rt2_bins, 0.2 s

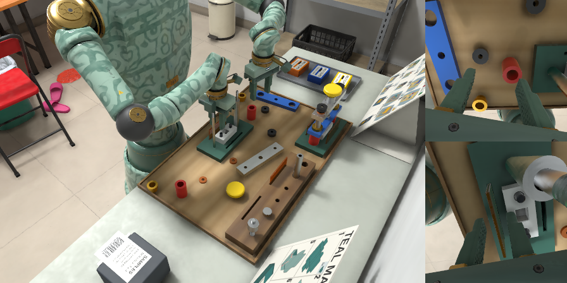R 352 -16 63, 0 0 -100, 100 0 0, 28. L 409 148 108, 0 0 -100, -26 -97 0, 54. Base. Camera 870 -676 822, -45 54 -71, 79 61 -4

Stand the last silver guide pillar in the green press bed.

0 128 127 142 131 129 128 191 128 128 128 128 128 128 131 128 128 128
